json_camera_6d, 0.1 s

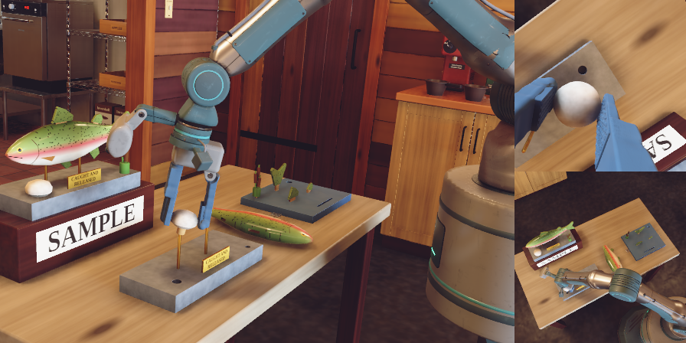R -153 81 1112, -27 93 24, -95 -22 -22, 48. Base. Camera 547, 8 -96 -27
{"arm": {"position": [-0.153, 0.081, 1.112], "rotation": [0.153, 0.286, -0.946, -0.952, -0.215, -0.219], "gripper": 0.048}, "base": [0.000, 0.000, 0.000]}

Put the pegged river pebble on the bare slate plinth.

{"arm": {"position": [-0.161, 0.117, 1.109], "rotation": [0.162, 0.281, -0.946, -0.946, -0.227, -0.230], "gripper": 0.039}, "base": [0.000, 0.000, 0.000]}
